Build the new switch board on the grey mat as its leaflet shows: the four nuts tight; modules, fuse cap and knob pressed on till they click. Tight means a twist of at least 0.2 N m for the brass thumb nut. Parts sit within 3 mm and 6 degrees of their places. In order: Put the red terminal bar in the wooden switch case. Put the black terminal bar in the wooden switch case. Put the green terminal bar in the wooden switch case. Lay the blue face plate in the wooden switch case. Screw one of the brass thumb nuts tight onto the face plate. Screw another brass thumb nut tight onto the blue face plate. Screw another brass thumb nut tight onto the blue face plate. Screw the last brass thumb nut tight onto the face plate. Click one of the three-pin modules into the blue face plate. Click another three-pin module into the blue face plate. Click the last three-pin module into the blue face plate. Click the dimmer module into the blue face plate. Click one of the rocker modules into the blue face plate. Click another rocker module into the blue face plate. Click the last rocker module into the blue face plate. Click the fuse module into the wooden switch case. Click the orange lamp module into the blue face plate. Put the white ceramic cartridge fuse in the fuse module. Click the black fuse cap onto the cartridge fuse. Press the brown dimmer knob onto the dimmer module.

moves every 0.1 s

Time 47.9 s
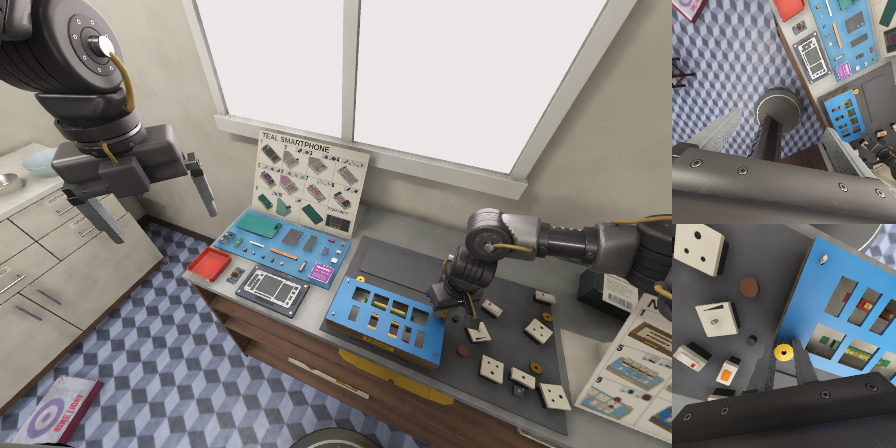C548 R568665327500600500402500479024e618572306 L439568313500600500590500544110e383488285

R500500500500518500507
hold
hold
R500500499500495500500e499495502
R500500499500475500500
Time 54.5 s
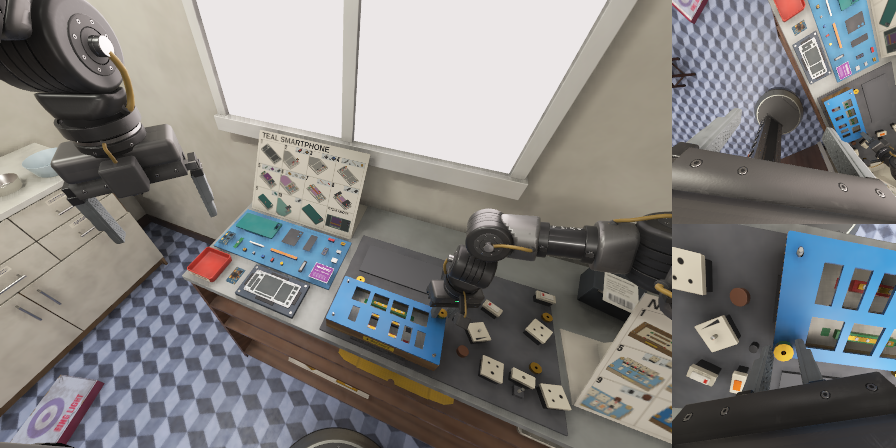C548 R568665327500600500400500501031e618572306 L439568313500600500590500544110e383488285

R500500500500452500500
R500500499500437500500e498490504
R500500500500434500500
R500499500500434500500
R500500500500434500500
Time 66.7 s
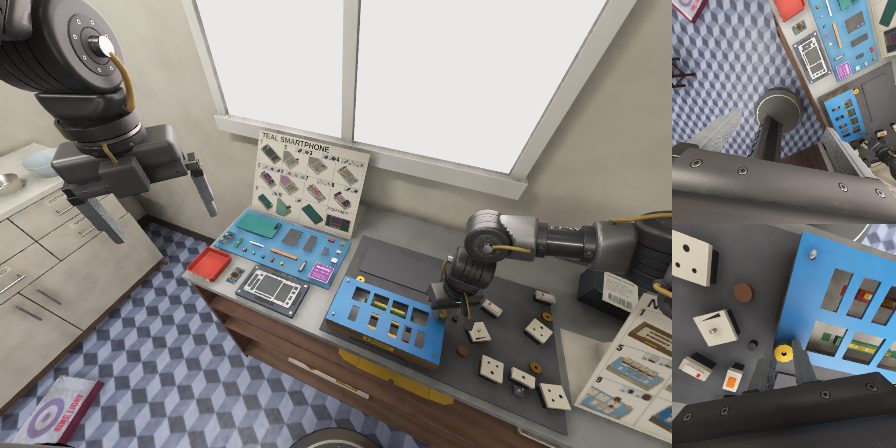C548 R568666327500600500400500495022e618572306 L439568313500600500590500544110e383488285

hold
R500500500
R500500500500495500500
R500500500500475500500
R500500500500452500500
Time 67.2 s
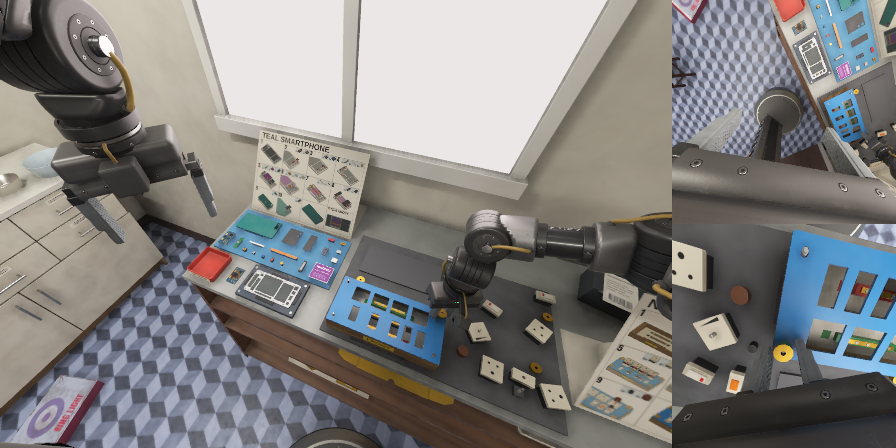C548 R568666327500600500401500490031e618572306 L439568313500600500590500544110e383488285

R500499500500437500500e498490504
R500500499500434500500
R500499500500434500500
R500500500500434500500e498489504
R501499500500434500500
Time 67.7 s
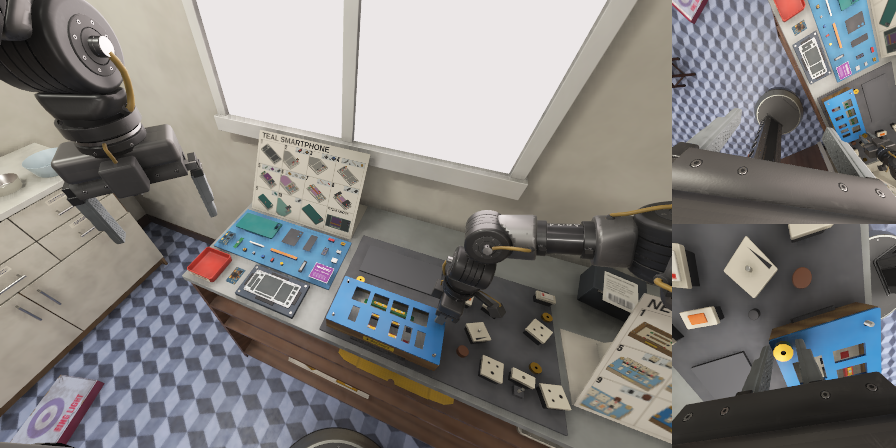C548 R568666327500600500454500411031e617568308 L439568313500600500590500544110e383488285

R500500500500434500500
R500500500500434500500e495490505
R500500500500435500500
R500499500500434500500
R500500499500434500500
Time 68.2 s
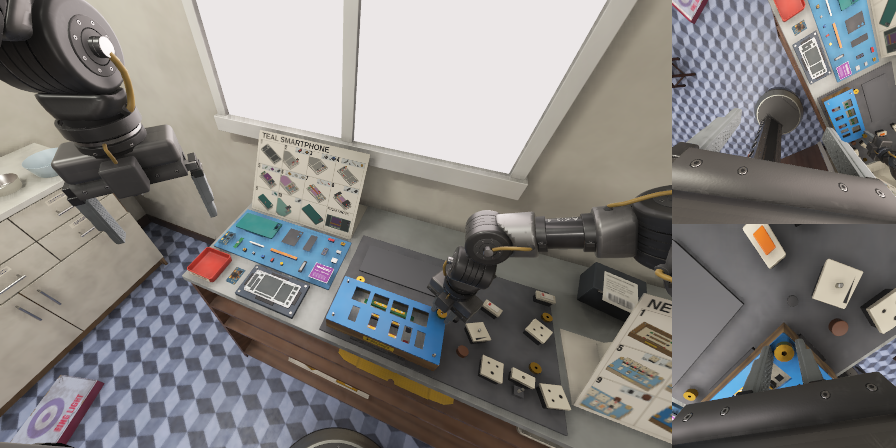C548 R568666327500600500568500427031e615563310 L439568313500600500590500544110e383488285

R500500500500434500500e495488505
R500500500500434500500
R500499500500434500500
R500500500500435500500e500499500
R500500500500434500500
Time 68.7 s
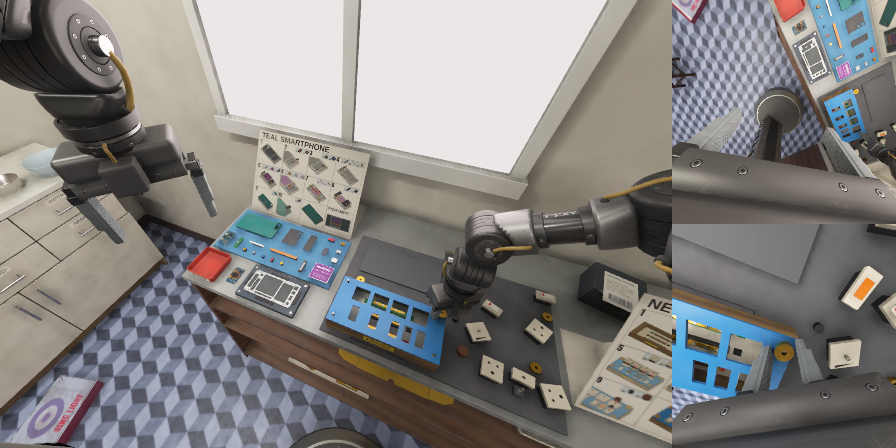C548 R568666327500600500596500530031e613558312 L439568313500600500590500544110e383488285

R500500500500434500500e501503499
R500500500500433500500
R500500500500434500500e500500500
R500499500500434500500e501502499
R500499500500435500500
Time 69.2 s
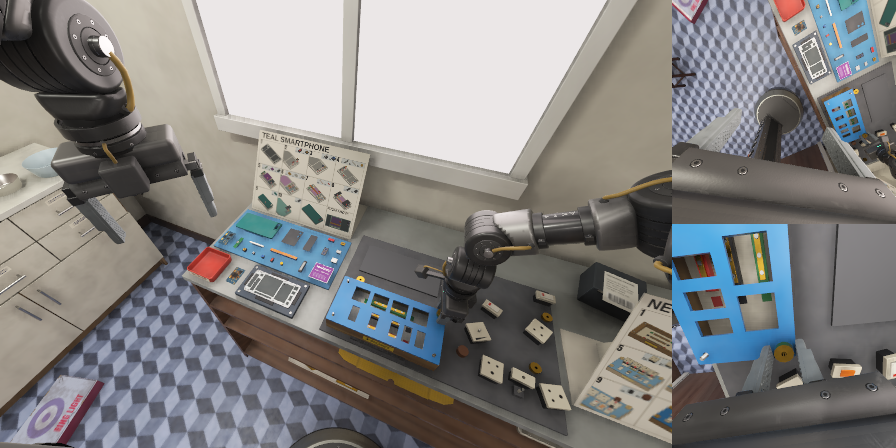C548 R567666327500600500526500597031e613559312 L439568313500600500590500544110e383488285

R500500500500434500500
R500500500500436500500e498500501
R500500500500449500500
R501500499499465500483
R500500500500481500500
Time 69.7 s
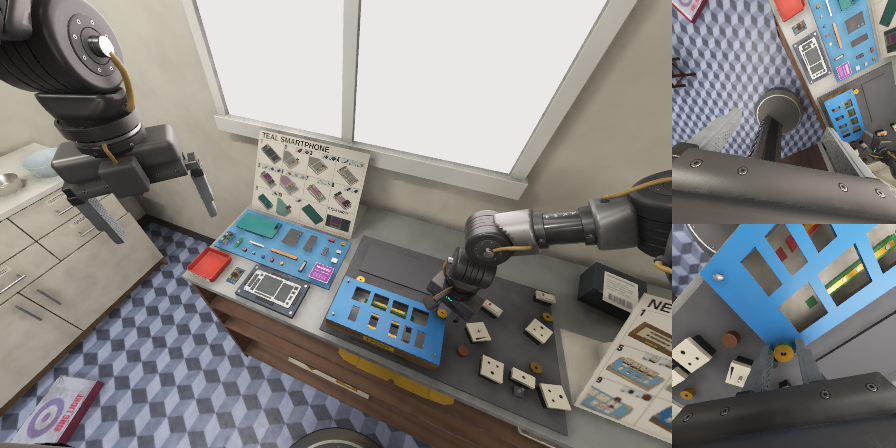C548 R568666327500600500429500571031e613558312 L439568313500600500590500544110e383488285

R500500500
R500500500500499500500
hold
hold
R500500500500525500500
R500500500500549500500
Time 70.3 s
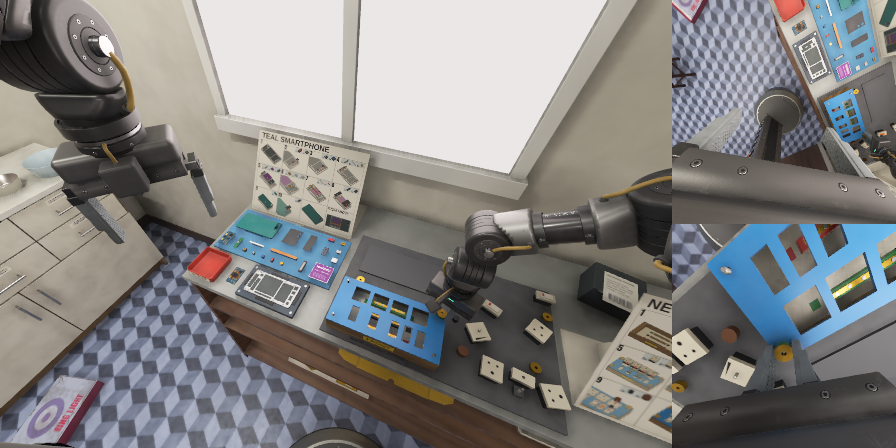C548 R568666327500600500431500573022e613558312 L439568313500600500590500544110e383488285

R500500500500563500500
R500500500500564500500
R500500500500564500500e504509496
R500500500500565500500
R500500500500565500500
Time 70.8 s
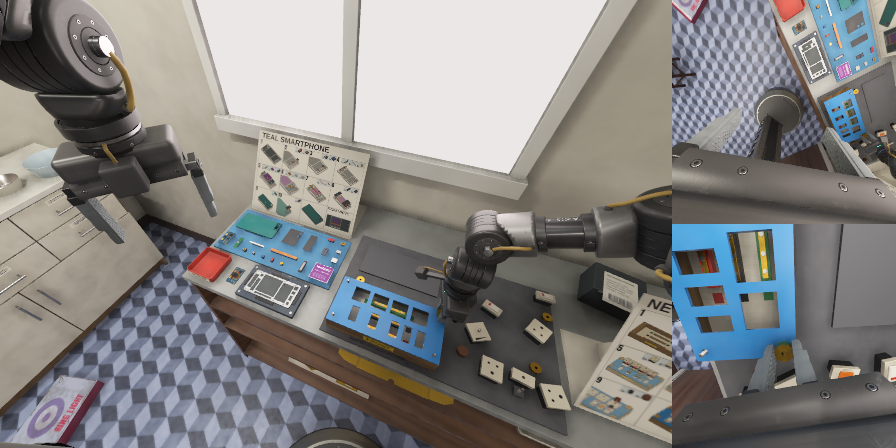C548 R568666327500600500522500598022e616564310 L439568313500600500590500544110e383488285

R500500500500565500500
R500500500500565500500e502508497
R500500500500564500500
R500500500500564500500
R500500500500564500500
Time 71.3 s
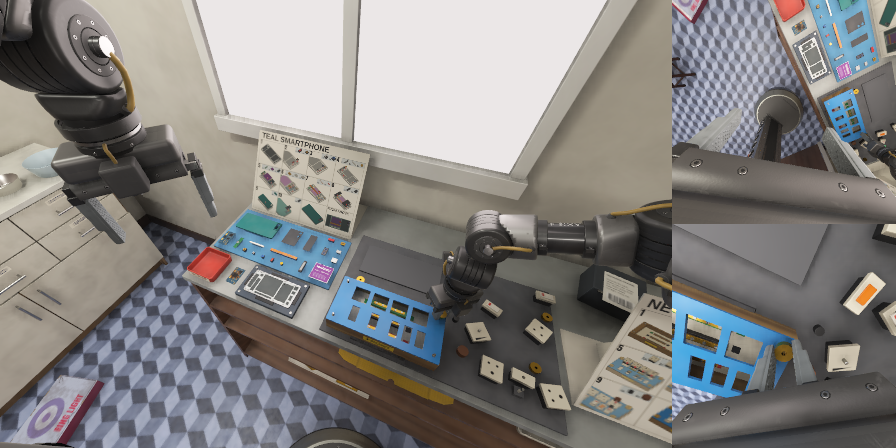C548 R568666327500600500599500514022e617568307 L439568313500600500590500544110e383488285

R500500500500564500500
R500500500500565500500e500507498
R500500500500565500500
R499500500500564500500
R499500500500564500500e499500501
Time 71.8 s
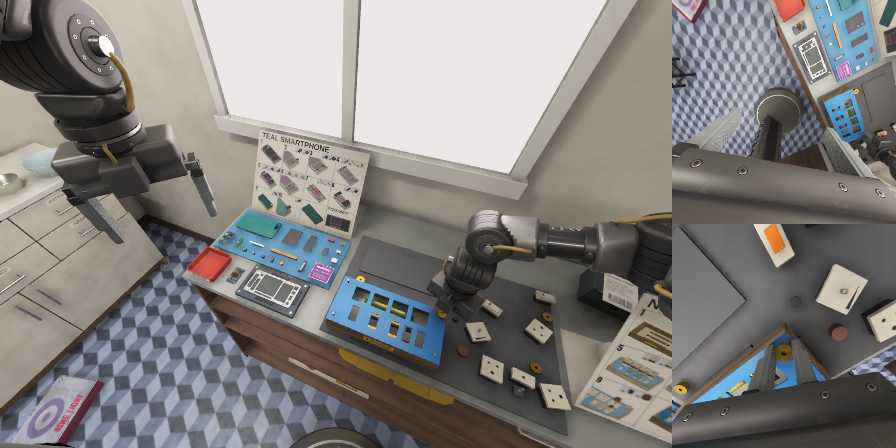C548 R568666327500600500558500419022e618573306 L439568313500600500590500544110e383488285

R499500500500565500500
R499500500500565500500e499502500
R499500500500562500500e499498501
R499500500500545500500
R500500500500526500500
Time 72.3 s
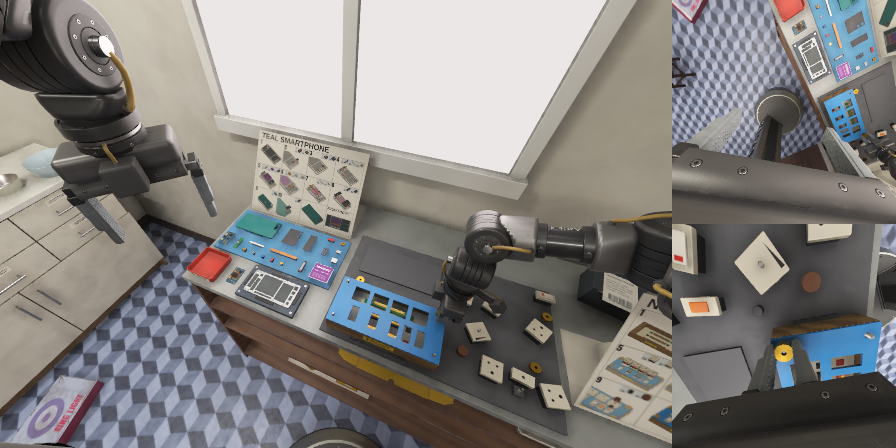C548 R568666327500600500467500406022e618572306 L439568313500600500590500544110e383488285

R500500500500516500500
R500500500500514500500
R500500500500510500500e500497501
hold
hold
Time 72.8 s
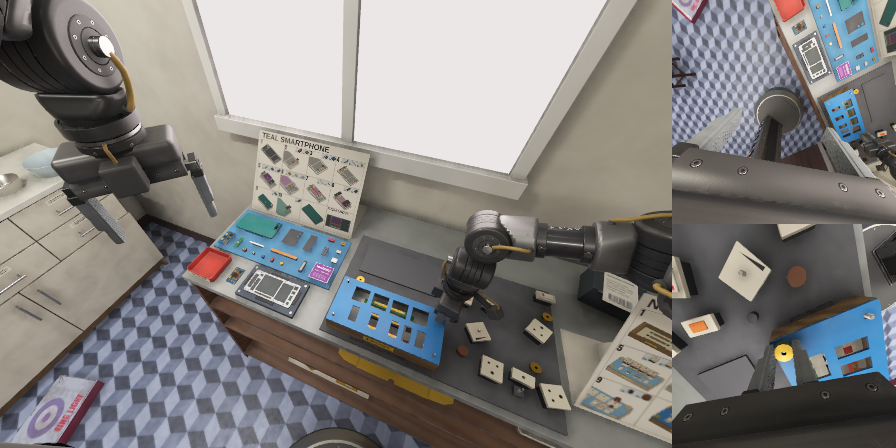C548 R568666327500600500446500416023e618571306 L439568313500600500590500544110e383488285

hold
R500500500500501500514
R500500500500501500511
hold
hold
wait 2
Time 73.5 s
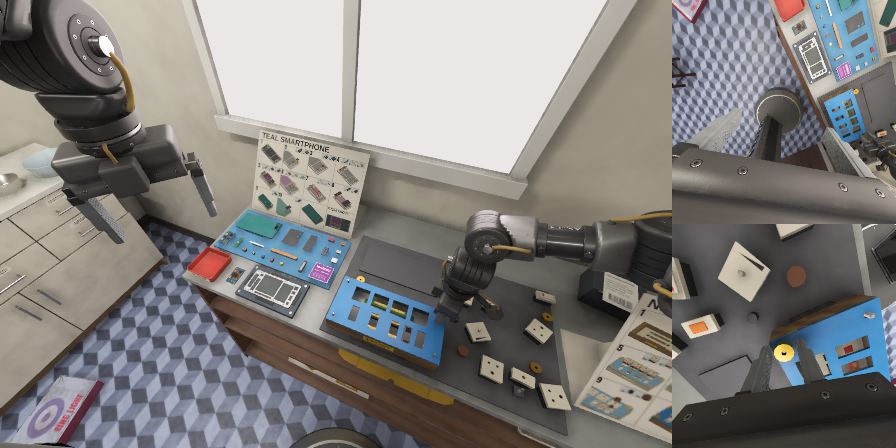C548 R568666327500600500445500417034e618571306 L439568313500600500590500544110e383488285

R499492500500499500500
R498484501500498500505e499487504
R492478505500491500500e495481508
R485480509500483500500e485476515
R473487517500471500500e471478522
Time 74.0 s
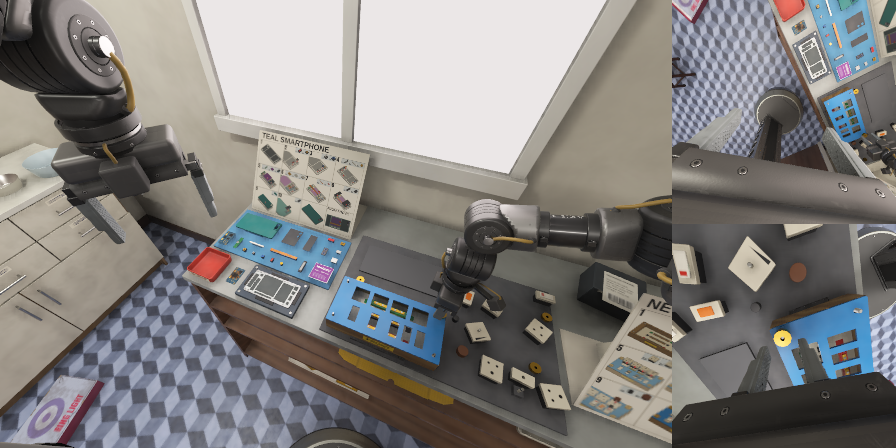C548 R565659329500600500454500411039e616565309 L439568313500600500590500544110e383488285

R464496524500460500500e460486525
R455501529499451500500e450493526
R450503532500445500500e445497524
R447503534500442500500e439498522
R448503533501441500500
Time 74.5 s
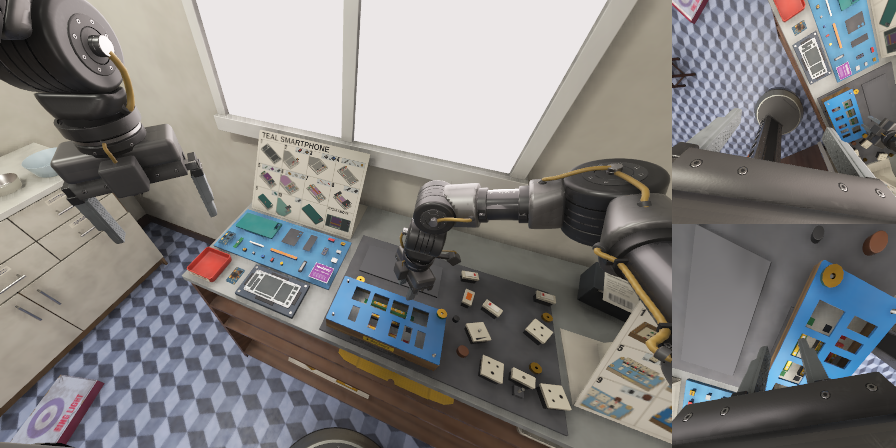C548 R543659342500600499535499406039e591561321 L439567313500600500590500544110e383488285

R449503533501442500500
R450502532501444500500
R456502528500452500500
R464504523500460500500
R476513516501472501500
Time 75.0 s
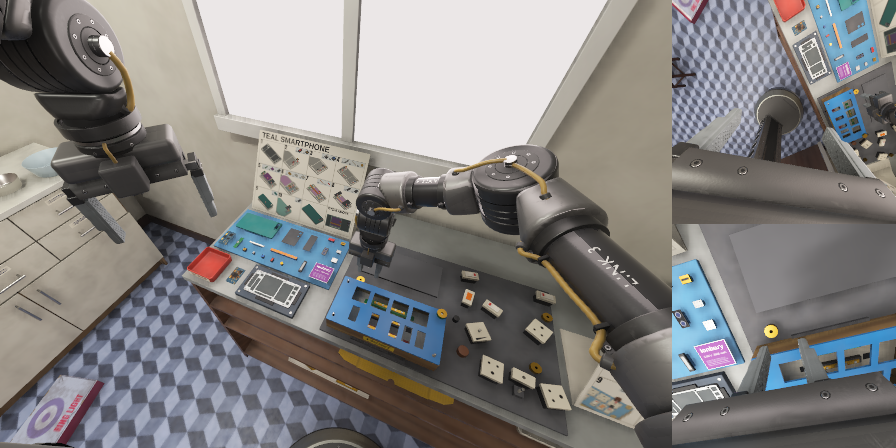C548 R520661356501600499594499466039e561559324 L439568313500600500590500544110e384488285

R487522509501484501500
R496526503501493500500
R499522501
R500514501
hold
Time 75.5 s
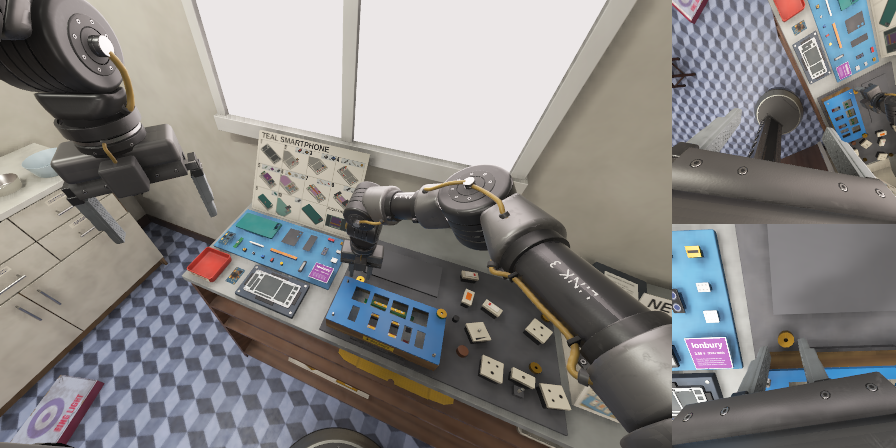C548 R516671359500600500598500481039e553567323 L439567313500600500590500544110e383488285

hold
hold
hold
hold
R501503500
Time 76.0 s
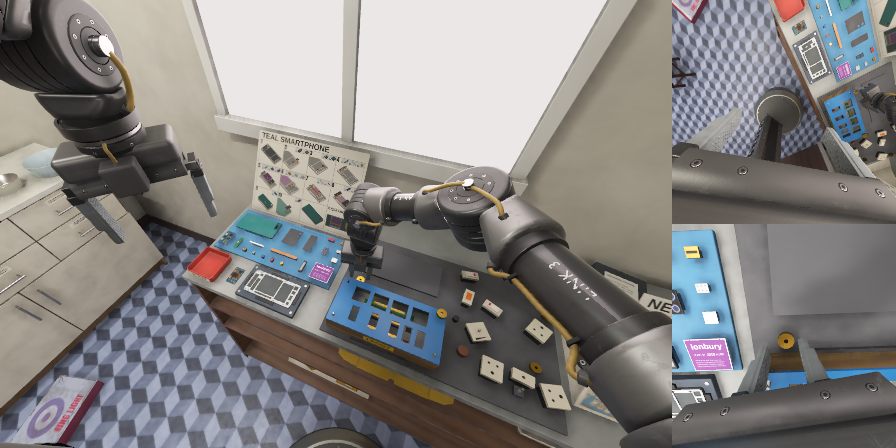C548 R517671359500600501598500481039e553567323 L439567313500600500590500544110e383488285

R502508500
R503513499
R502516500
R501515500
R500512500
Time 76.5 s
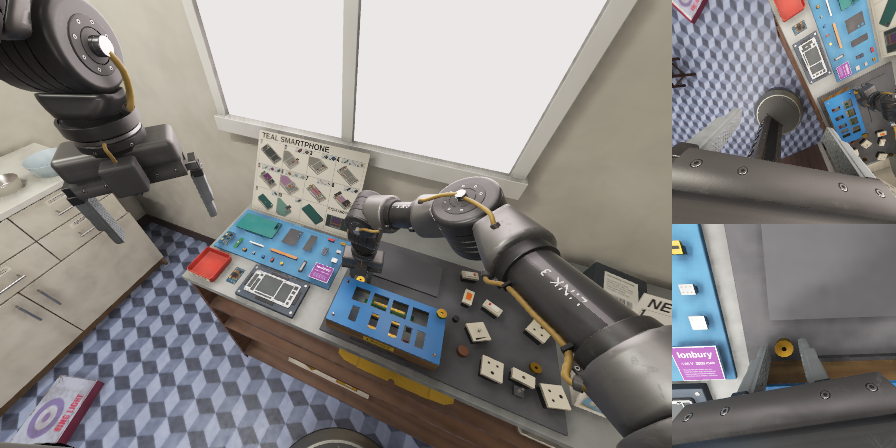C548 R517677359500600500598500481039e552572321 L439567313500600500590500544110e383488285

hold
hold
hold
R501500500500500500477
hold
hold
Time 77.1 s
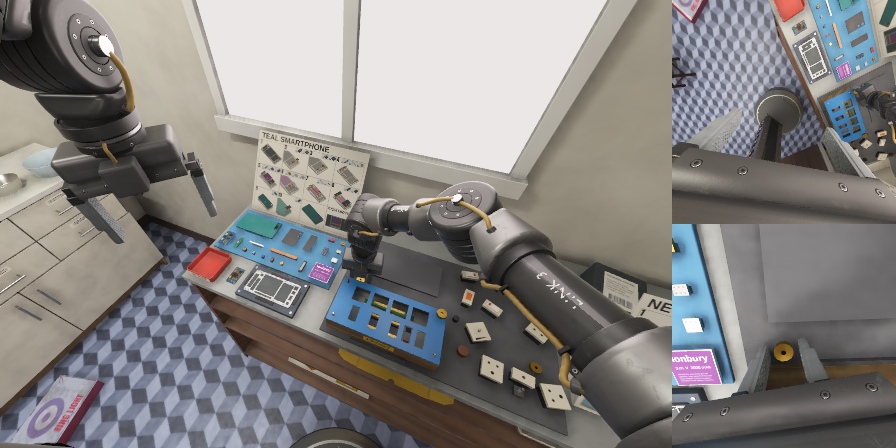C548 R518678359500600501598500481039e551573321 L439567313500600500590500544110e383488285

hold
hold
hold
R500499500500500500491
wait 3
R500493499
R500483499
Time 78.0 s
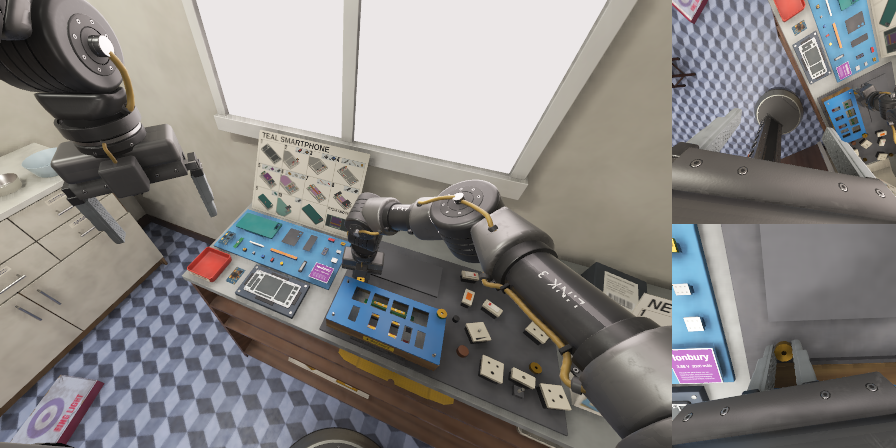C548 R518677359500600501598500481022e552572321 L439568313500600500590500544110e383488285

R499466499500497500500
R498456496499492500500
R495457491499480500500
R492467485499468500500
R488482480499456500500
